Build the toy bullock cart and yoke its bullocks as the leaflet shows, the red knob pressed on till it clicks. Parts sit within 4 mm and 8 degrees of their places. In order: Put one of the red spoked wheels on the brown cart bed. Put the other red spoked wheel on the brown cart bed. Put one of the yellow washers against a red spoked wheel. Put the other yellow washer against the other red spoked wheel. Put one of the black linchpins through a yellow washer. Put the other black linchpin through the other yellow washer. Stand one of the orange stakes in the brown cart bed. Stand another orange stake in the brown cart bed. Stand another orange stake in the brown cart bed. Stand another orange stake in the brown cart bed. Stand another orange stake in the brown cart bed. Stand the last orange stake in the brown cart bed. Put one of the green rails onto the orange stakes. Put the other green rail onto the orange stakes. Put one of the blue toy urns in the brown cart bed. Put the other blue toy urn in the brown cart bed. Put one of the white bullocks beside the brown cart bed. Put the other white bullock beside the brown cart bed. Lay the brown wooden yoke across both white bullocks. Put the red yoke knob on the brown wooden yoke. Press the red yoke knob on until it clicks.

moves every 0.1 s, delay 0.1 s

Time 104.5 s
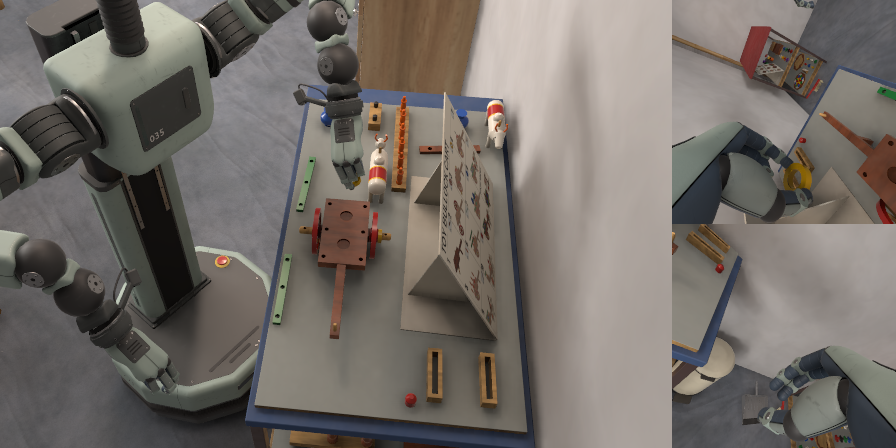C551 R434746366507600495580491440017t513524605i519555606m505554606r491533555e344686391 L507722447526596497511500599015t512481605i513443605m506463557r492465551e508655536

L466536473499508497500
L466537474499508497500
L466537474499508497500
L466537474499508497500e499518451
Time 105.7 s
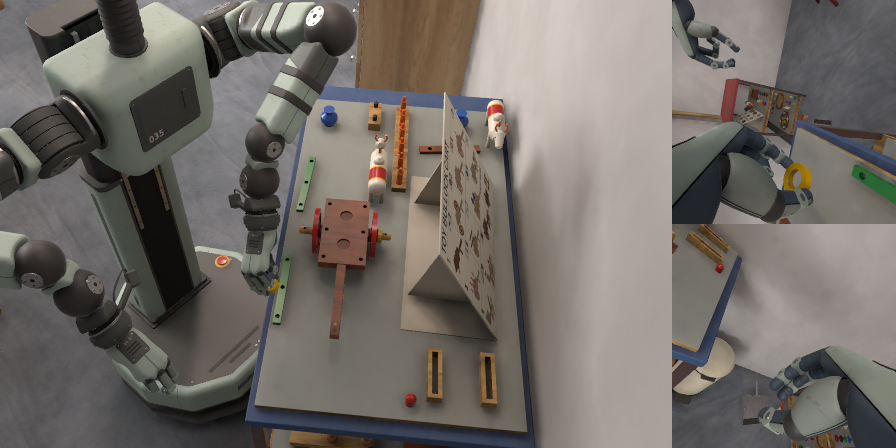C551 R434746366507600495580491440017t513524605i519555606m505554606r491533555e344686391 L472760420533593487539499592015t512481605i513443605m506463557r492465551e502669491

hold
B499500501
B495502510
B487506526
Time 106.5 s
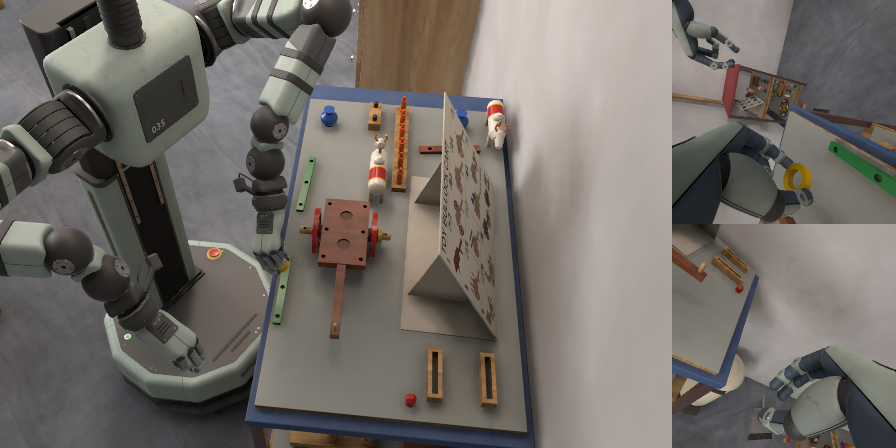C551 R448746382508600496587491451017t513524605i519555606m505554606r491533555e358686395 L479759440535593491526499597015t512481605i513443605m506463557r492465551e497669520

B468513559
B475511547
B484507531
hold
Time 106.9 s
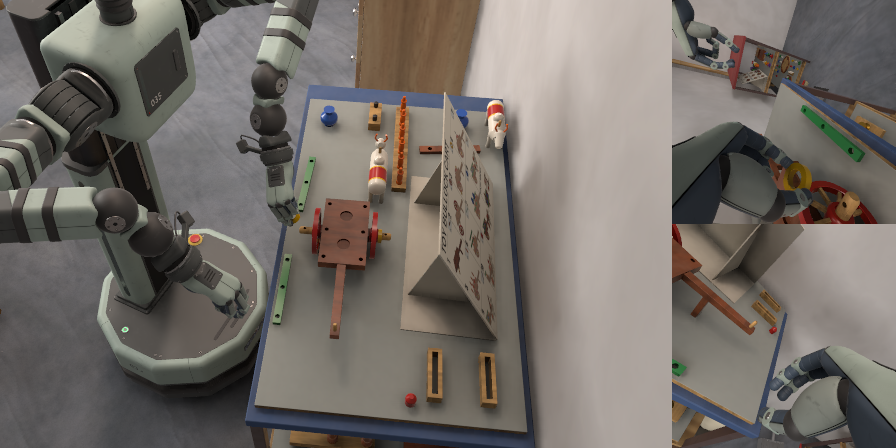C551 R460746402508600497593491466017t513524605i519555606m505554606r491533555e368686401 L482759465536593497511500599015t512481605i513443605m506463557r492465551e489669542

hold
hold
hold
hold
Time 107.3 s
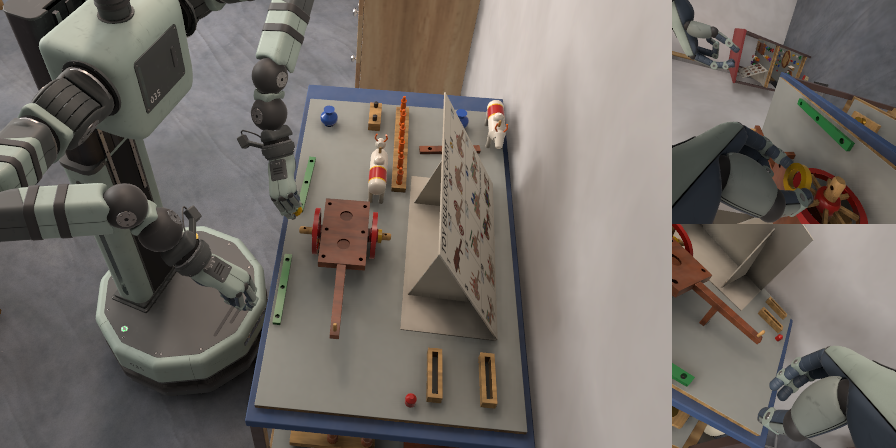C551 R462747402508600497594492466017t513524605i519555606m505554606r491533555e369686401 L483760466535593497509499600015t512481605i513443605m506463557r492465551e489669543

hold
hold
hold
hold
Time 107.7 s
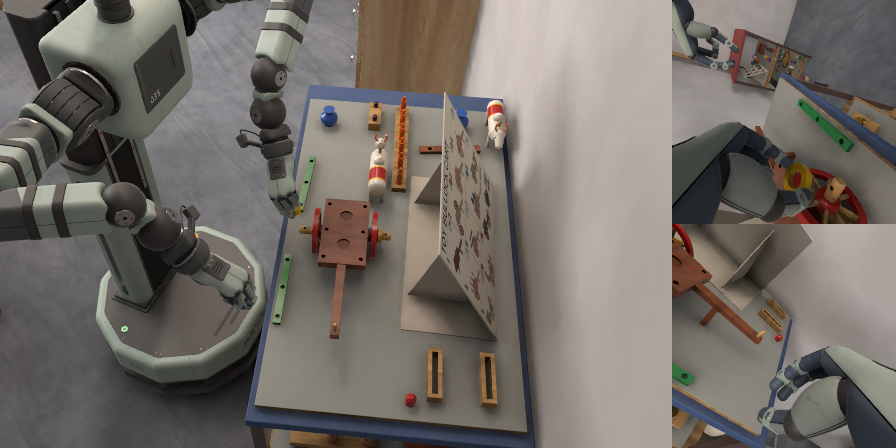C551 R462746403508600497594491467017t513524605i519555606m505554606r491533555e369686401 L482759466536593497509500600015t512481605i513443605m506463557r492465551e489669543

hold
L499507502
L499515503
L500522503
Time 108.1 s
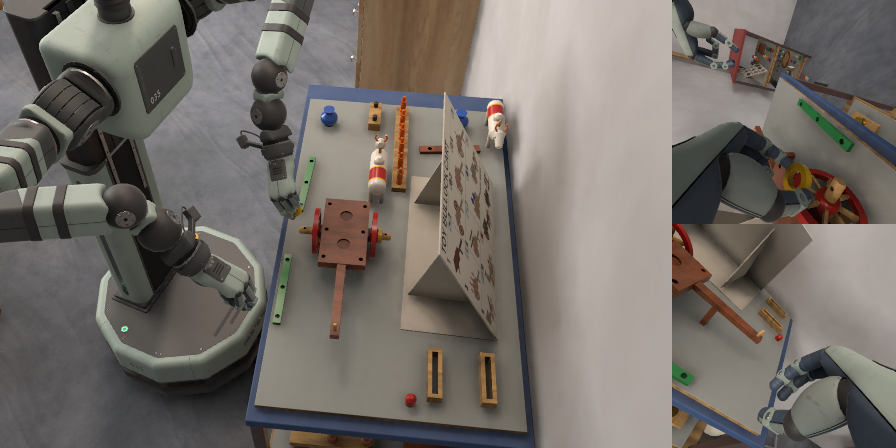C551 R462746403508600497594491467017t513524605i519555606m505554606r491533555e369686401 L482761466536593497509499600015t512481605i513443605m506463557r492465551e489671542

L500524502
L499521502
L499515502500500499500
L500508502
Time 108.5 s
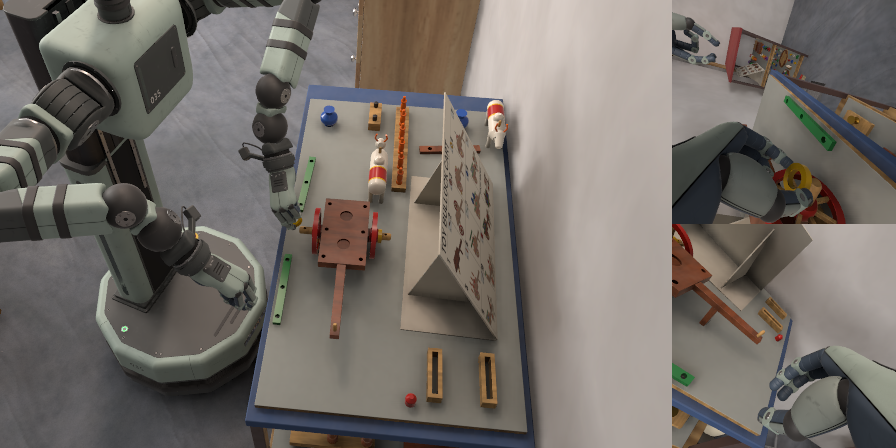C551 R462746403508600497594491466017t513524605i519555606m505554606r491533555e369686401 L482770467536593497509499600015t512481605i513443605m506463557r492465551e491677540

hold
hold
L499499501
hold
L498502501t500495499i500505499
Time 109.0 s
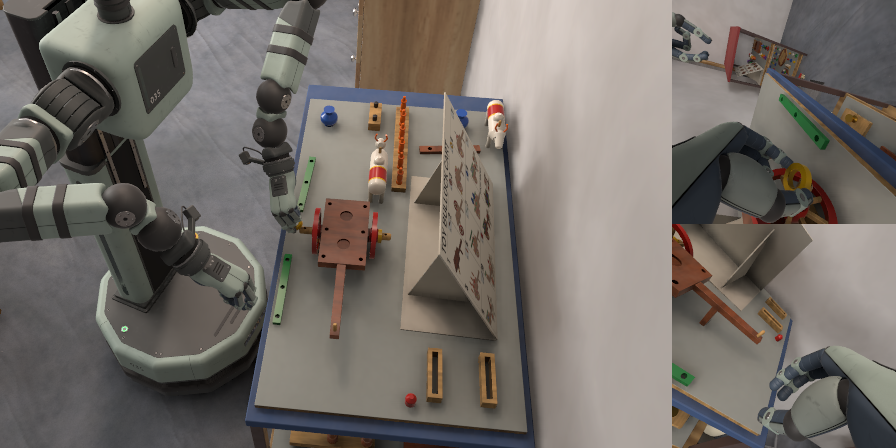C551 R462746403508600497594491467017t513524605i519555606m505554606r491533555e368686401 L482772467536593497509499600015t512481605i513443605m506463557r492465551e491677539

L497505501500501500500i500504499m500500501r500500501
L498507501
L499507501t501496500m500500502
L499507501i501504500r500500501
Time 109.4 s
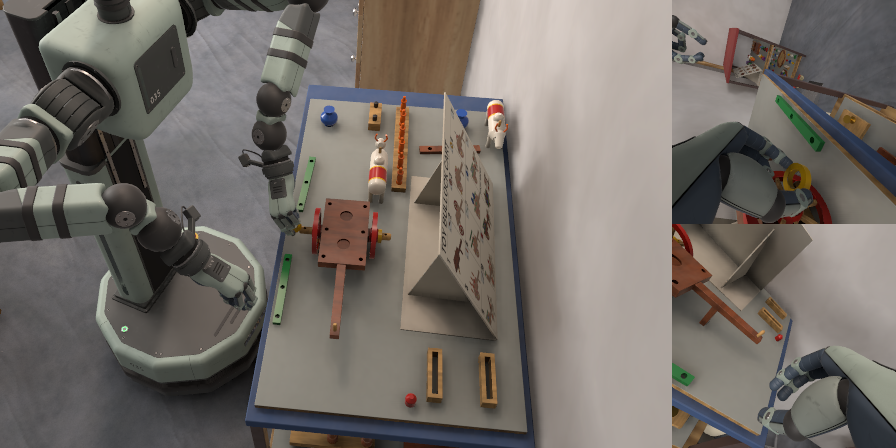C551 R462746403508600497594491466017t513524605i519555606m505554606r491533555e369686401 L482775467536593497510499599015t512481605i512443605m506463558r492465552e491679538

L499507501
L500506501t500496499r500501501
L502505502i500503499
L504504502m499500501
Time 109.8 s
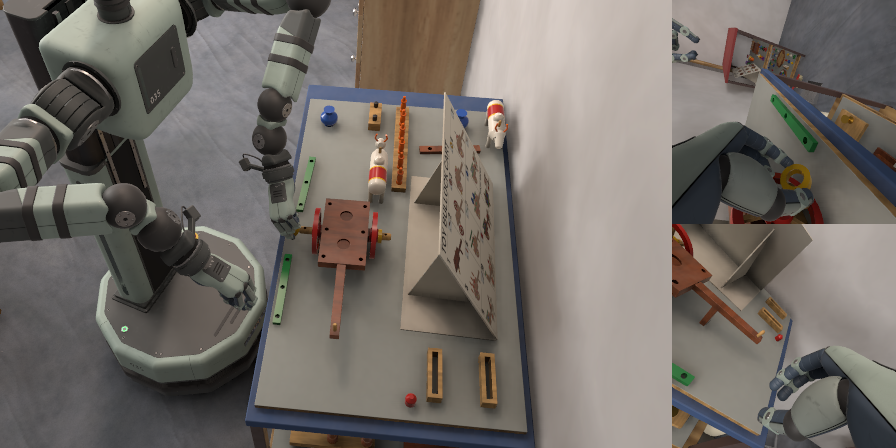C551 R462746403508600497594491467017t513524605i519555606m505554606r491533555e369686401 L482777467536593497510499599015t513481605i513443606m506463559r492466553e491681538

L505502501r500500501
L502498501
L498495501
Le501501501
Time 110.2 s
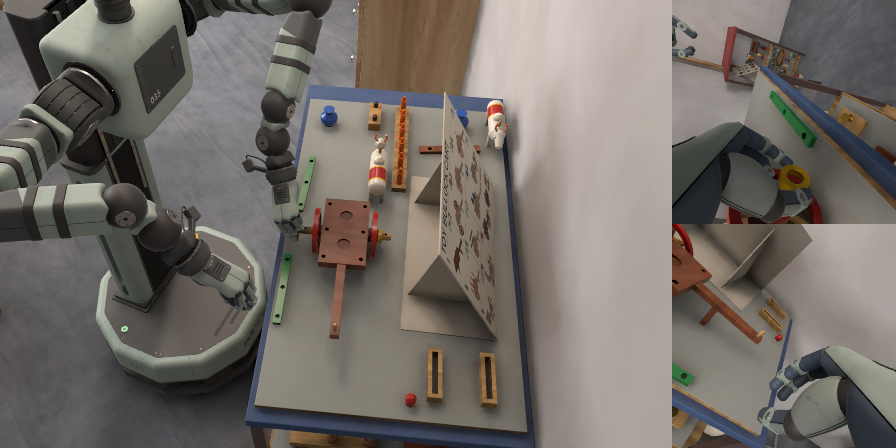C551 R462746403508600497594491467017t513524605i519555606m505554606r491533555e369686401 L483777467536593497510499599015t512481605i512442605m505463560r492466554e492681538

hold
hold
hold
hold
hold
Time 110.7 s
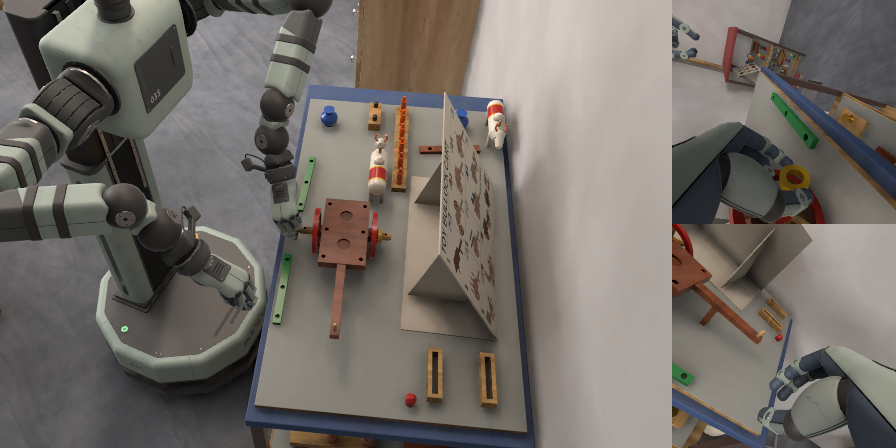C551 R462746403508600497594491467017t513524605i519555606m505554606r491533555e369686401 L483777467536593497510499599015t512481605i512442605m505463560r492466554e492682539

L500499502
L500499503
hold
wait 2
L499499501500500499500
